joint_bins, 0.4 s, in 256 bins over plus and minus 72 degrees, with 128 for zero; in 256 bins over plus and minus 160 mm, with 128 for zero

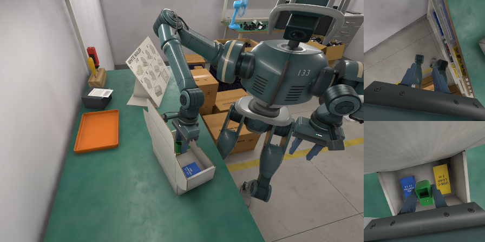R joints -46 137 35 115 -79 59 -89, 443 -259 111, 15 -9 -98, -58 -82 -1, 36. L joints 100 41 -83 124 -76 97 -96, 341 124 184, -1 0 -100, 0 -100 0, 40. Torso joints 332. Base. Camera 846 -71 632, -68 -32 -66, -45 89 3

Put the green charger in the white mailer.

112 133 122 125 113 113 138 72 128 128 128 128 128 128 128 93 128 128 128 128
